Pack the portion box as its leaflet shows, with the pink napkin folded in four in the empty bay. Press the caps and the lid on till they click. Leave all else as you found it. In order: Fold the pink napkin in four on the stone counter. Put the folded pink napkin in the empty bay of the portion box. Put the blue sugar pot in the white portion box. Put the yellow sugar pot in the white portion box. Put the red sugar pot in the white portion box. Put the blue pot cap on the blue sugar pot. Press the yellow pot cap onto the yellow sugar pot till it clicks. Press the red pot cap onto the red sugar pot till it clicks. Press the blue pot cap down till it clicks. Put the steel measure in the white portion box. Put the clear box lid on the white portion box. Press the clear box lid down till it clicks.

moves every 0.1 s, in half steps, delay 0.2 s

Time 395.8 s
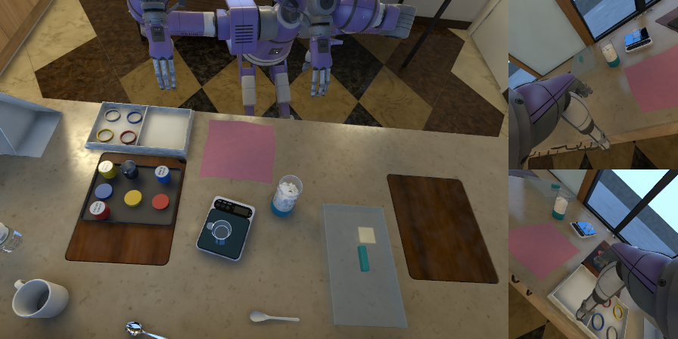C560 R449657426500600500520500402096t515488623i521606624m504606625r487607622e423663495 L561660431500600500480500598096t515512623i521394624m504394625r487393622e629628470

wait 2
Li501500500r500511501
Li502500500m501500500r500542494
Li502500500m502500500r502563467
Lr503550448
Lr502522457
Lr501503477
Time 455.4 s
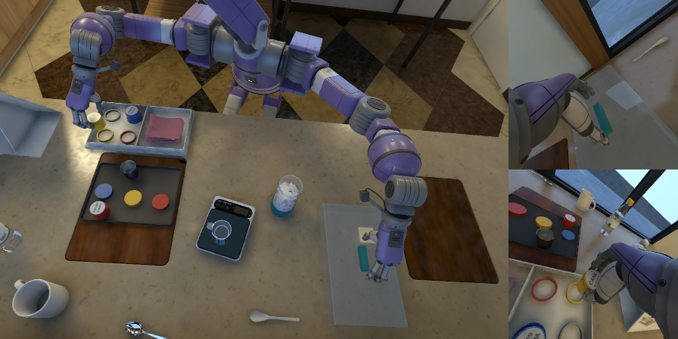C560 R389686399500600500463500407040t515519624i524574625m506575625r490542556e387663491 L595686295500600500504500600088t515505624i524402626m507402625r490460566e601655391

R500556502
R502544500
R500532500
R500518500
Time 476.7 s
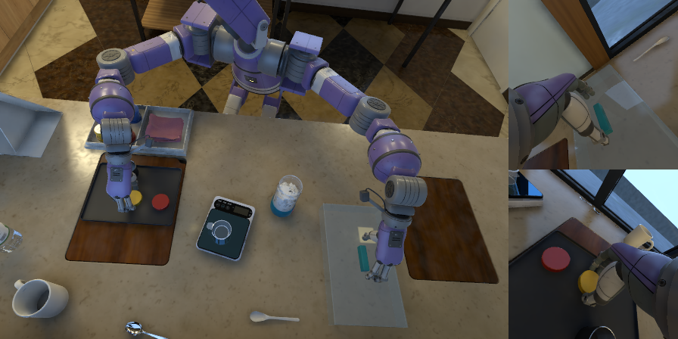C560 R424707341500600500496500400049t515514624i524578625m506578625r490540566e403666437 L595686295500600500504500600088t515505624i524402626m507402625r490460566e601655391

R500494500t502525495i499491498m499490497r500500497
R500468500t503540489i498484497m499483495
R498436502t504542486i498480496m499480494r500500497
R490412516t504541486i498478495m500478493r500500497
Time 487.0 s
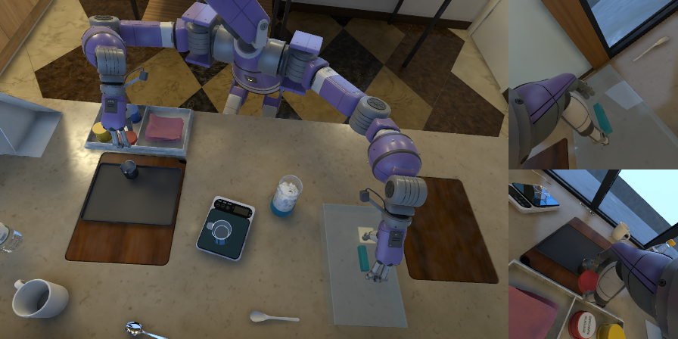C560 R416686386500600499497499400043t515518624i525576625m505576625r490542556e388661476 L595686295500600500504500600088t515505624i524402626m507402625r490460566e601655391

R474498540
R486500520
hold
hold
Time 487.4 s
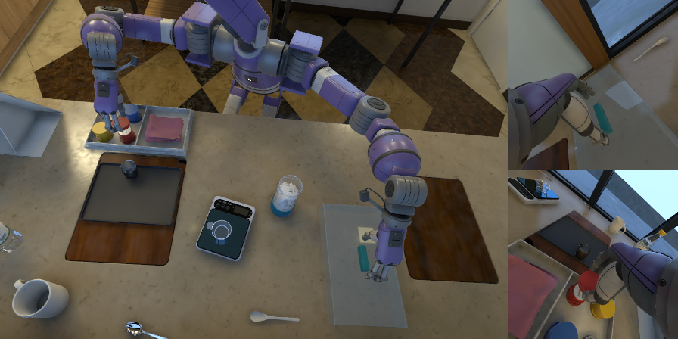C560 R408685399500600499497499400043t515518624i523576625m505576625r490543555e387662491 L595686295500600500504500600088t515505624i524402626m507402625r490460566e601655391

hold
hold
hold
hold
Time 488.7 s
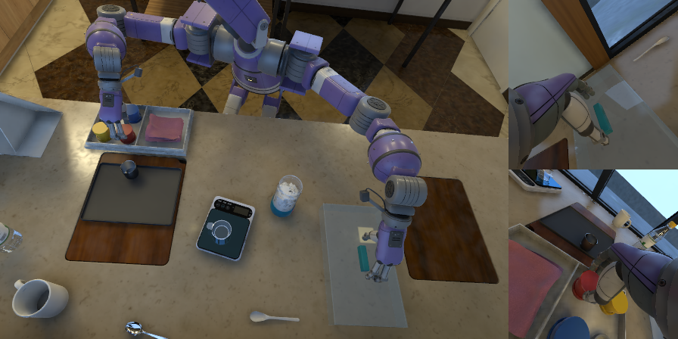C560 R408697399500600499497499400044t514517624i524576625m506576625r490543555e388664493 L595686295500600500504500600088t515505624i524402626m507402625r490460566e601655391

hold
hold
hold
R500512502t503523495i499490498m500490497
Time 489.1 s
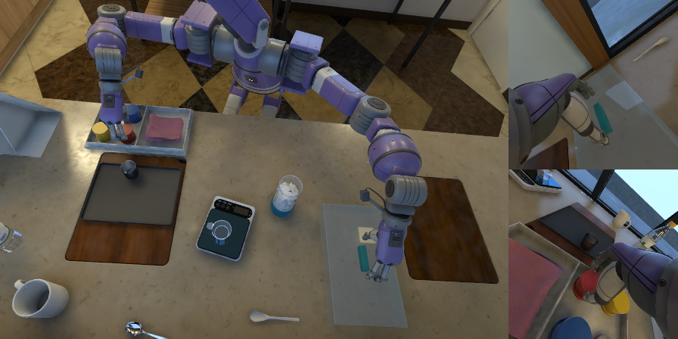C560 R408698399500600499497499400043t513517624i524575625m506575624r490543555e388665494 L595686295500600500504500600088t515505624i524402626m507402625r490460566e601655391

R500504500t501500500i500500501m500499500
R500502500t500499500i500501500m500501500
R500500500t500499500i500501500m500501500
Rt500499500i500502500m500502500
R500498500t500498500i500502500m500502500
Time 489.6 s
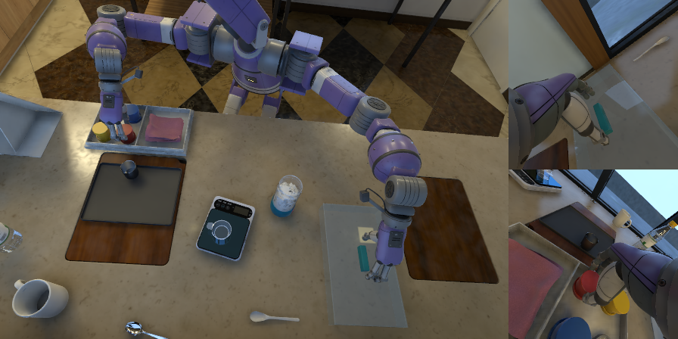C560 R408698399500600500497500400048t513514624i525577625m506577625r490543555e388665494 L595686295500600500504500600088t515505624i524402626m507402625r490460566e601655391

Rt501493500i499507500m500507500r500499504
R500494500t501496500i499506500r500499505
R500474504t501499500i499503500m500503501r500499505
R500454514i500499500m500499501r500499506
R500458544t501502500i500499500r500499505
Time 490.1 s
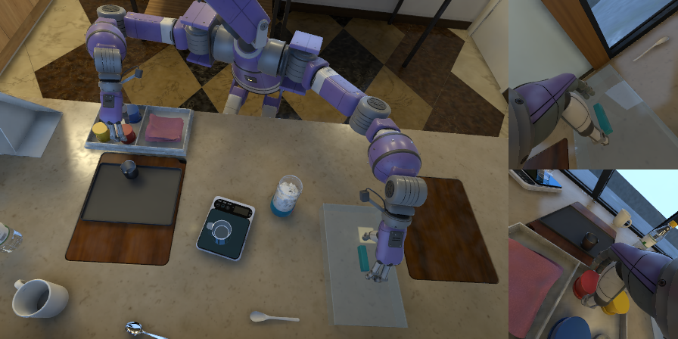C560 R408697399500600500497500400059t514509624i524583625m506583625r490542559e388664494 L595686295500600500504500600088t515505624i524402626m507402625r490460566e601655391

R502478576r500499504
R502494590e516506586
R502498582e520512580
R502500560
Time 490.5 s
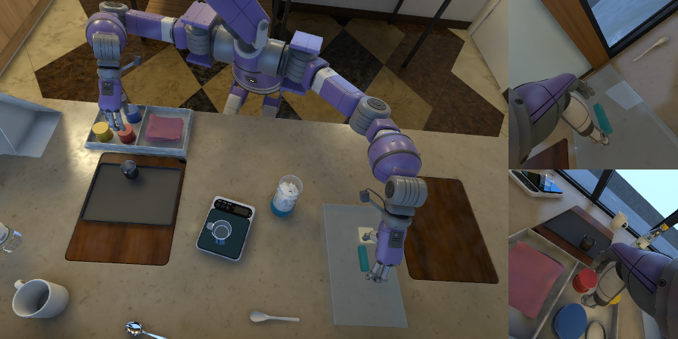C560 R408690407500600500497500400057t515511624i524582625m506582626r490541565e389663500 L595686295500600500504500600088t515505624i524402626m507402625r490460566e601655391

R500500542
R500502524
hold
hold
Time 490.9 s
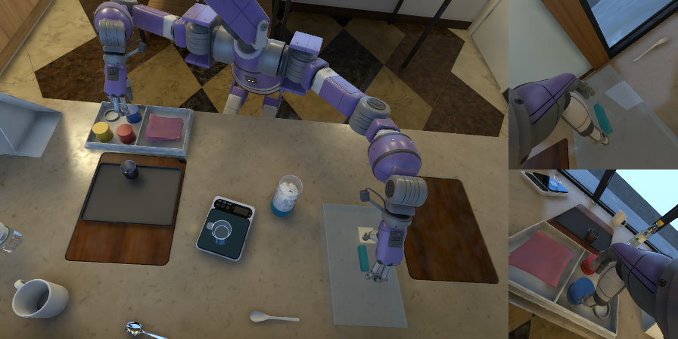C560 R408690420500600499497499400056t515511624i524582625m506582626r490540566e393665514 L595686295500600500504500600088t515505624i524402626m507402625r490460566e601655391

hold
R500502496t500506500i500494500m500494500
R500504492t500511500i500489500m500488500
Rt500512500i500488500m500488500
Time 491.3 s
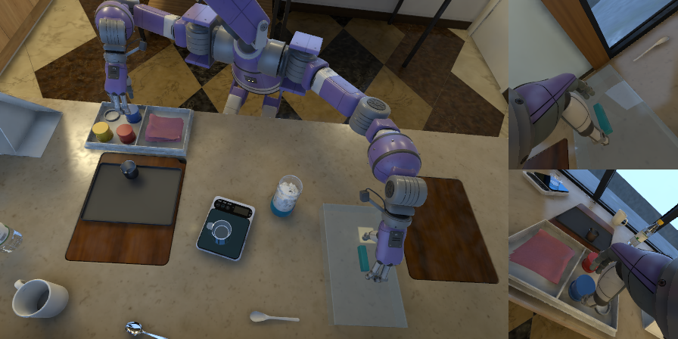C560 R408690421500600500497500400056t515511624i524582625m506582626r490540566e393666515 L595686295500600500504500600088t515505624i524402626m507402625r490460566e601655391

Rt500511500i500488500m500487500
Rt500509500i500490500m500494500
Rt500508500i500495500m500494500
Rt500503500i500497500
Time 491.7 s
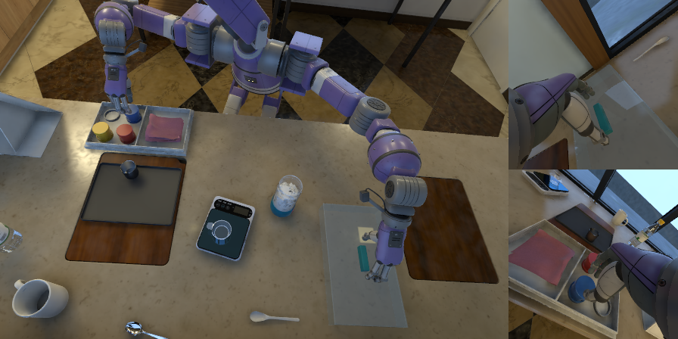C560 R408691420500600500497500400030t515523624i524569625m506568626r490540566e393665514 L595686295500600500504500600088t515505624i524402626m507402625r490460566e601655391

Rt500499500m500499500
Rt500506498i499495499m500496498r500500499
R500504500t500502500i500499500m500499500r500500501
R500514500t500504499i500498499m500497499r499500500
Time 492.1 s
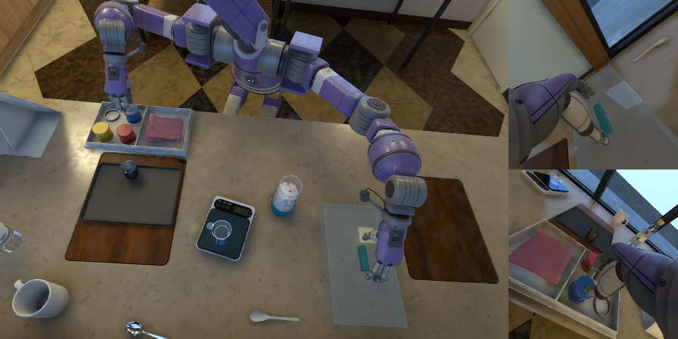C560 R408691420500600500497500400019t515529624i524563625m506563626r490540566e393665514 L595686295500600500504500600088t515505624i524402626m507402625r490460566e601655391

R500524500t501509497i500496498m500495498r500500498
R500528500t500499500i500501500m500501500r500500501
R500526500i500503501r500500501
R500518502
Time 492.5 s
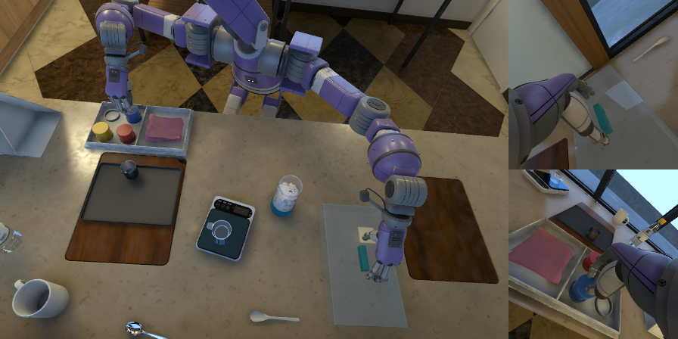C560 R408693420500600500497500400009t515535623i523559624m506559624r490540565e393666515 L595686295500600500504500600088t515505624i524402626m507402625r490460566e601655391

Rt499493502
Rt500498501i500502501m500500501r500500499
Rt500503499i500500501m500498499r500500497
Rt501505499i500499500m500497499
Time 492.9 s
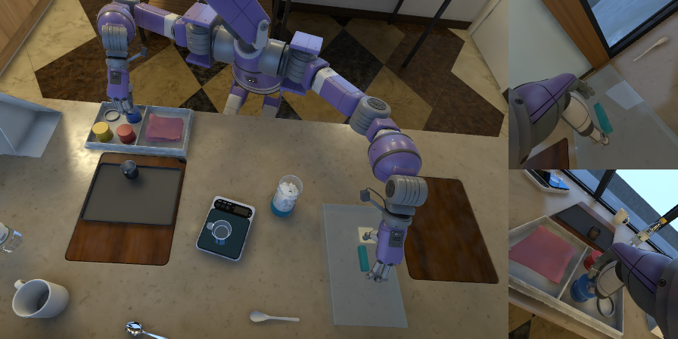C560 R409695420500600499497499400007t515537622i523558624m506560624r490540566e394665516 L595686295500600500504500600088t515505624i524402626m507402625r490460566e601655391

R498510502t500497501i500506501m500504501r500500499
R498504502t499481503i501518502m500518502r500500501
R498500502t499470503i502524502m500524502r500500503
R498498500t499471502i501523501m500521501
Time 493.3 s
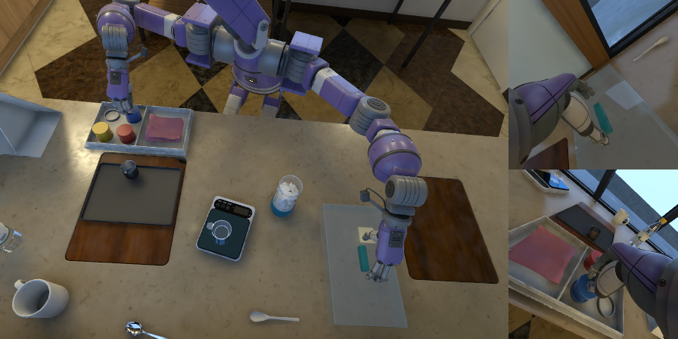C560 R409695420500600499497499400003t516540622i523558623m506558623r490540563e394666516 L595686295500600500504500600088t515505624i524402626m507402625r490460566e601655391

Rt500477500i500515500m500515500
Rt500491500i499506500m500506500
Rt500499500i500501500m500501500
R502498496t500503500
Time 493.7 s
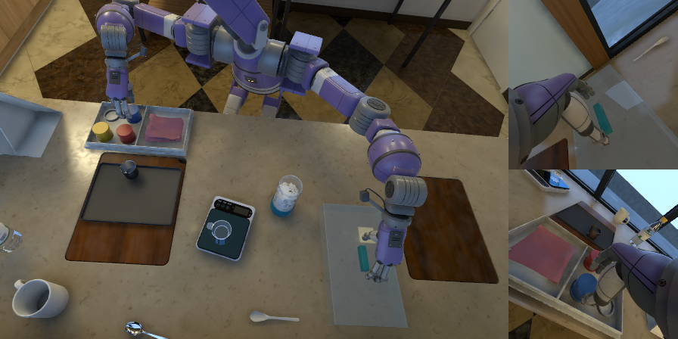C560 R408695420500600500497500400061t515508624i524584625m506584625r490540566e394665515 L595686295500600500504500600088t515505624i524402626m507402625r490460566e601655391

R504484478t500503500
R508472452t500502500
R514478420
R518496396
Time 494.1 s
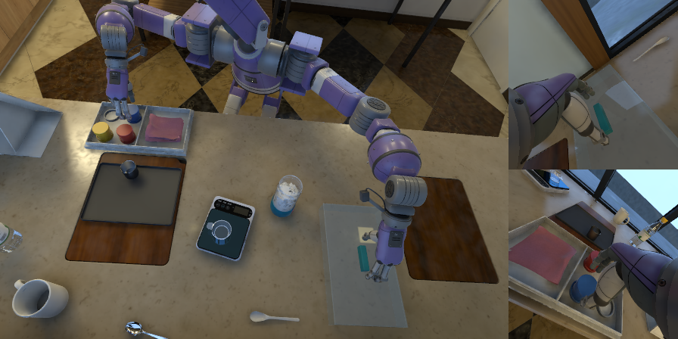C560 R409693419500600500497500400063t515507624i524585625m506585625r490540566e393665513 L595686295500600500504500600088t515505624i524402626m507402625r490460566e601655391

R520506384
R520508382e490492376
R520506382e500490380
R520504384e510488384
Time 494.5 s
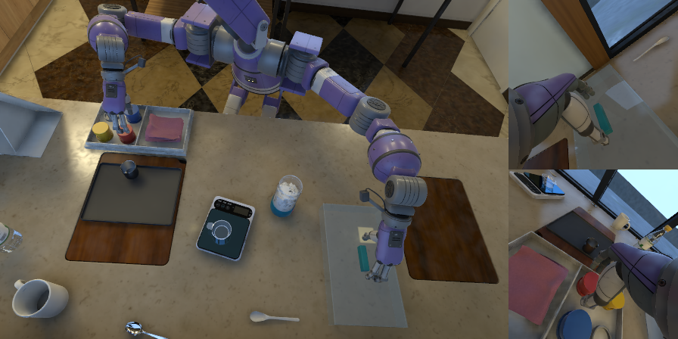C560 R412691400500600500497500400062t515508624i524585625m506585625r490540566e387664492 L595686295500600500504500600088t515505624i524402626m507402625r490460566e601655391

R520506388
R518506398
R512506420
R508502446
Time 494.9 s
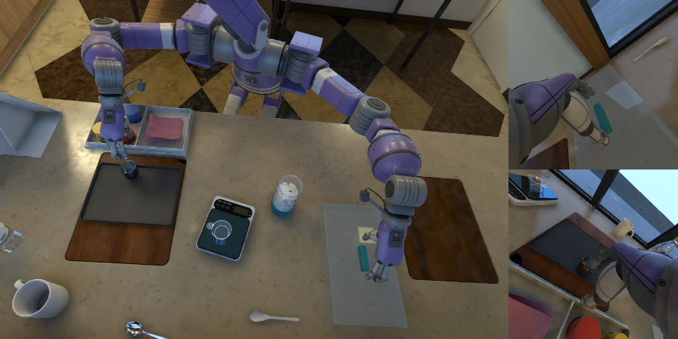C560 R416692377500600501497501400062t515508624i524585625m506585625r490540566e389662468 L595686295500600500504500600088t515505624i524402626m507402625r490460566e601655391

R502502472
hold
R500500500
hold
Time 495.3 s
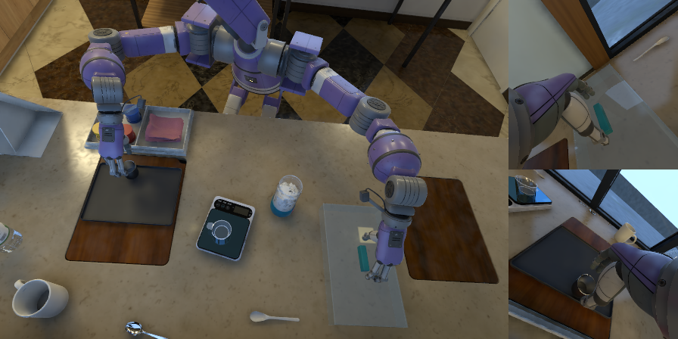C560 R418693364500600500497500400062t515508624i524585625m506585625r490540566e392662457 L595686295500600500504500600088t515505624i524402626m507402625r490460566e601655391

hold
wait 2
R500518500
R502536498t500511499i499494500m500495499r500500499
R502542498t500502500i500498500m500498500r501500500
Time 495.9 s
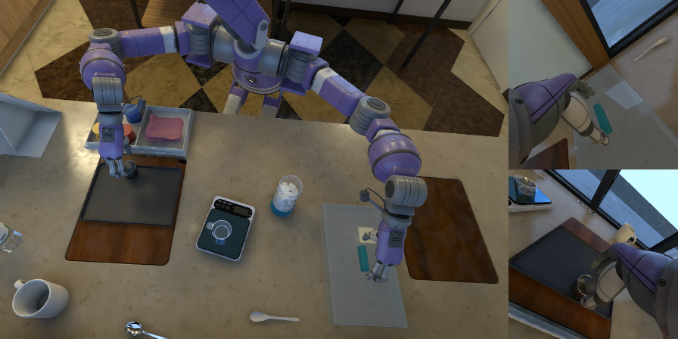C560 R418693364500600500497500400062t515508624i524585625m506585625r490540566e392662457 L595686295500600500504500600088t515505624i524402626m507402625r490460566e601655391

R500534500t500507500i500496500m500496500
R500520500t500498500i501500500m500499500
hold
Rr499500500
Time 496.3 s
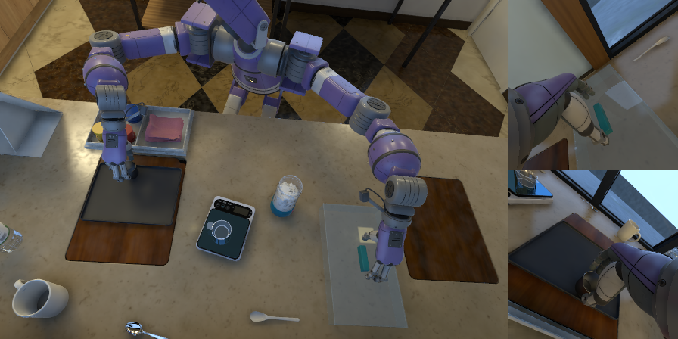C560 R418700364500600500497500400053t515514624i524582625m506582625r490540566e392665457 L595686295500600500504500600088t515505624i524402626m507402625r490460566e601655391

Ri499500500
Rt500503500i499497500m500498500
Rt500505500i500495500m500496500
R500502500t500505500i500495500m500496500
Rt500504500i500495500m500496500
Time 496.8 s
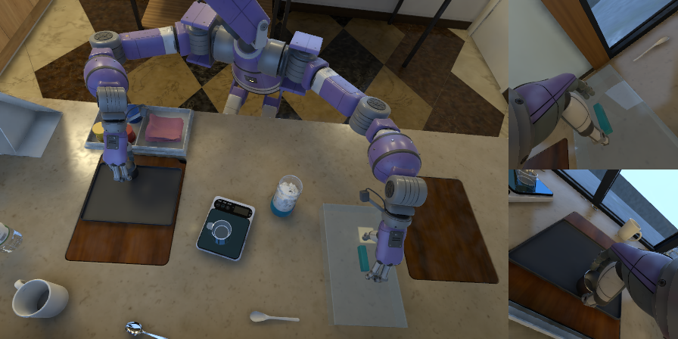C560 R418701364500600500497500400051t515514624i523580625m506580625r490540566e392665457 L595686295500600500504500600088t515505624i524402626m507402625r490460566e601655391

Rt500504500i500495500m500496500
Ri500495500m500496500
Rt500499500i500500499m500499500
Rt501506499i500498499m500499499r500500499
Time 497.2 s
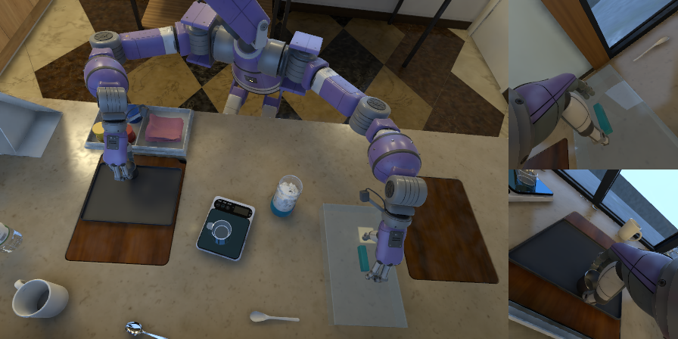C560 R418701364500600500497500400042t515518624i524574626m506575625r490540566e392665457 L595686295500600500504500600088t515505624i524402626m507402625r490460566e601655391

R500494500t501513498i499495499m500496499r500500497
R500470500t501518497i499492499m500493498
R498440504i499491499r500500497e502470498
R490422518t501516497i499490499m500491498r500500497
R480420540
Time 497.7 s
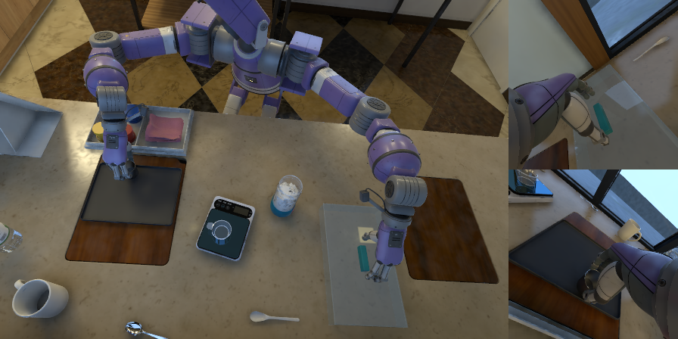C560 R418699364500600500497500400039t515520624i524574625m506575625r490540564e392665457 L595686295500600500504500600088t515505624i524402626m507402625r490460566e601655391

R468450568r500501497
R456480588i499491498r500501497
R450498598
R448502600m500492498r500501497
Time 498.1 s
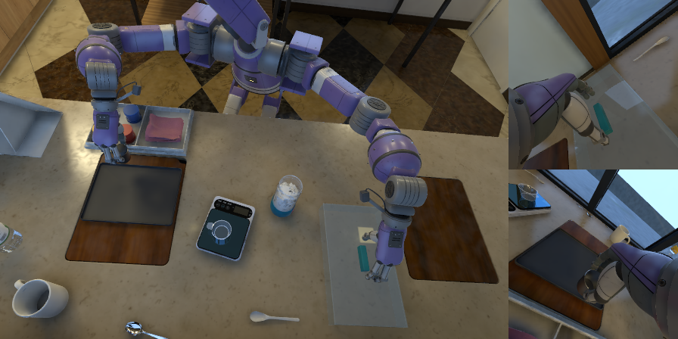C560 R414685371500600500497500400039t515520624i524573626m506574625r490541560e390659463 L595686295500600500504500600088t515505624i524402626m507402625r490460566e601655391

R450502600
R450502602
R450500600
R450500598
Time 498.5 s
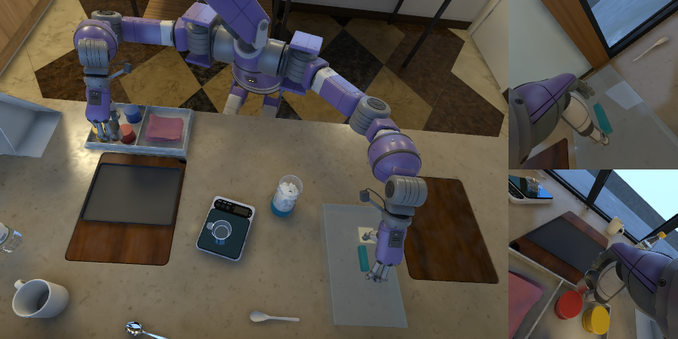C560 R403685395500600499497499400039t515520624i524573625m506574625r490542556e387662490 L595686295500600500504500600088t515505624i524402626m507402625r490460566e601655391

R452500594
R458500584e520512576
R466500566e518514556
R476500544
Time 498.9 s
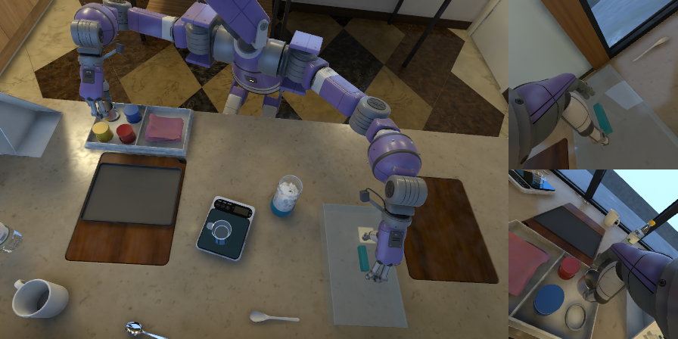C560 R394685412500600499497499400039t515520624i524573625m506574625r490542556e390664506 L595686295500600500504500600088t515505624i524402626m507402625r490460566e601655391

R488500522
R496500508
hold
hold
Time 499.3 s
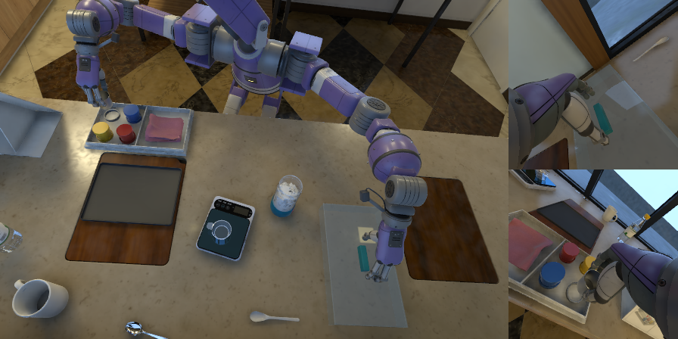C560 R389685422500600500497500400039t515520624i524573625m506574625r490542556e393666515 L595686295500600500504500600088t515505624i524402626m507402625r490460566e601655391

hold
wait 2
R500528498500500496500 L500518502t500495500i500504500m500505500
R500554496500500494500 L500536504
R500564498 L500542502i500504500
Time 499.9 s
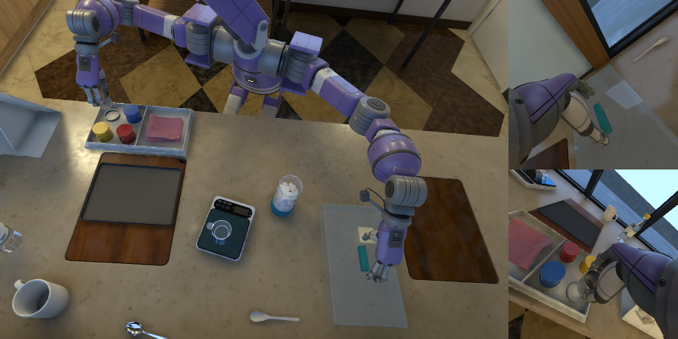C560 R389685422500600500497500400039t515520624i524573625m506574625r490542556e393666515 L595686295500600500504500600088t515505624i524402626m507402625r490460566e601655391

R500554500498500498500 L500534500t500492501i500503500m500504500r500499499
R502542502 L498520500t499500500i500501500m499500500r500499500
R500532502 Lm500499500
R500518500
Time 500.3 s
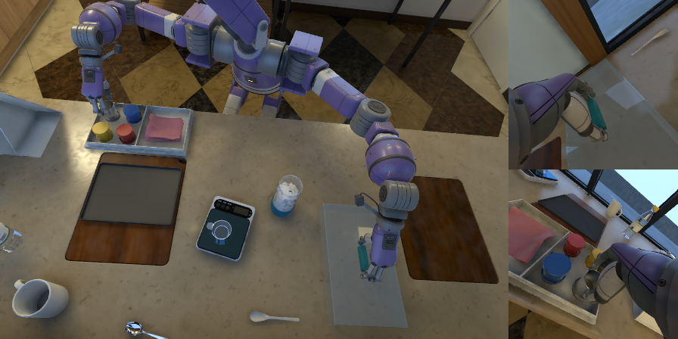C560 R389697422503600499497499400039t515520624i524573625m506574625r490542556e395666518 L595694295500600500504500600074t515497625i524407626m506408625r490460566e603659392

hold
hold
R500498500t501513498i499494499m500494499r500501500 L500502500t500498500i500502500m500503500
R500496500t500504500i500498500m500498500 Lt500496500i500504500m500505500
Rt500499500i500501500m500501500r500499500 Lt500496500i500504500m500505500
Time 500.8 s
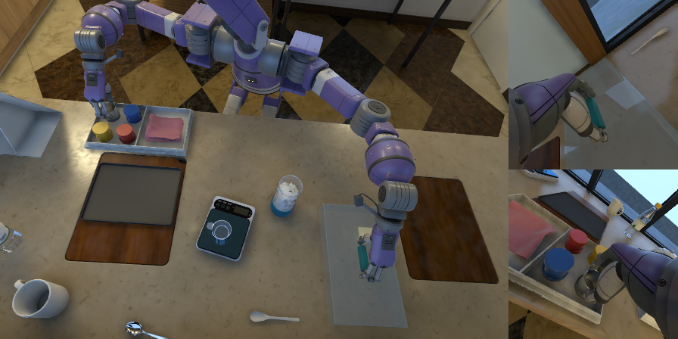C560 R389700422503600499497499400039t515520624i524572625m506574625r490542556e395666519 L595694296500600500504500600078t515500624i524407626m506407625r490459566e603659393

Rt500499500i500501500r500499500 Lt500496500i500504500m500505500
Rt500499500i500502500m500502500 L502502500t500496500i500504500m500505500
R500494500t500498500i500502500m500502500 Lt500496500i500504500m500505500
R498468500t500495500i500506500m500505500r500500501 Lt500501500i500499500m500505500
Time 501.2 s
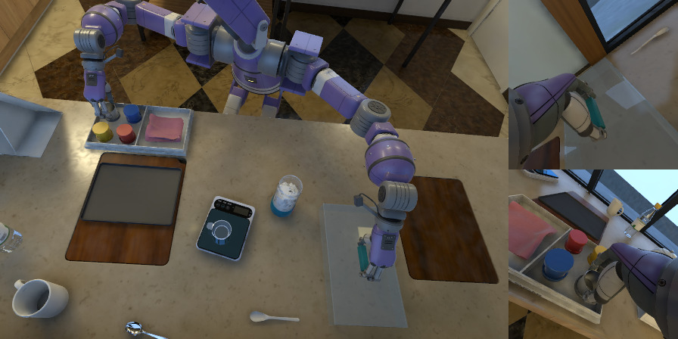C560 R389700422503600499497499400042t515517625i524574626m506576625r490542556e395666519 L595694296500600499504501600069t515496624i524412626m506412625r490459566e604659393

R494442506t500491500i500510500m500509500r500499505 L500502500502498500500t500496500i500501500m500502500
R472434524500504502500r500499505e498506498 Lt500491500i500503500m500503500r500500498
R446444546502506502500r500499506 L500498502t501485500i499506500m500506500r500500497
R426462562502508502500r500499505 L502474510m499506499r500500497
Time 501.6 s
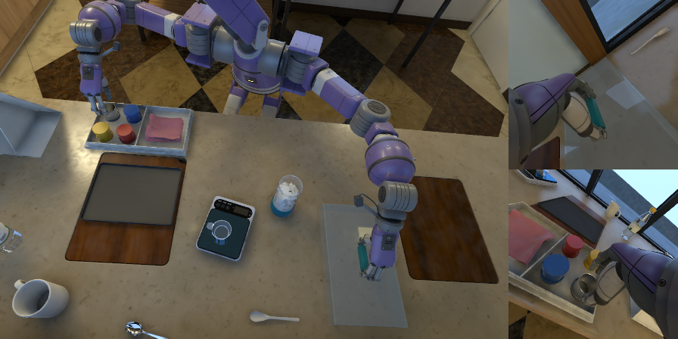C560 R388692423503600499497499400057t515511625i524582626m506583625r490541559e395666518 L595694295500600500503500600068t515495624i524413626m507413625r490459566e603659393

R420478568502508502500 L506450524500502500500i499507500m499508499r500500497
R422486568500508502500r500500502 L512448560500506502500r500500497
R430488562500506502500e508500512 L522466594500508500500t500487499m500509499r500500497e582500578
R446490548502504502500e506506510 L530484614500510500500t499487499r500500497e590508594
